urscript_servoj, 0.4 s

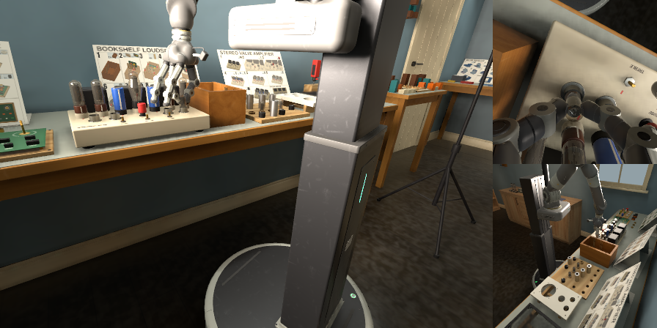R joints 30 42 42 131 -70 31 -42, 452 70 932, 2 5 -100, -11 99 5, 14, tips 0 -21 175, 30 95 176, 0 16 177, -30 95 176. Torso joints 887. Base. Camera -288 625 1086, 57 -71 -41, -77 -64 4
servoj([0.5176, 0.7348, 0.7245, 2.2864, -1.2236, 0.5448, -0.7356])
rq_move(232)
set_thumb([0.000, -0.021, 0.175])
set_index([0.030, 0.095, 0.176])
set_middle([0.000, 0.016, 0.177])
set_ring([-0.030, 0.095, 0.176])
set_torso([0.887])
set_base([0.000, 0.000, 0.0000])

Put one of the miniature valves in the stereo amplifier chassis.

servoj([0.5053, 0.7452, 0.7072, 2.2823, -1.2376, 0.5348, -0.7195])
rq_move(255)
set_thumb([0.000, -0.001, 0.167])
set_middle([0.000, -0.014, 0.162])
set_ring([-0.030, 0.095, 0.177])
set_base([0.000, 0.000, 0.0001])
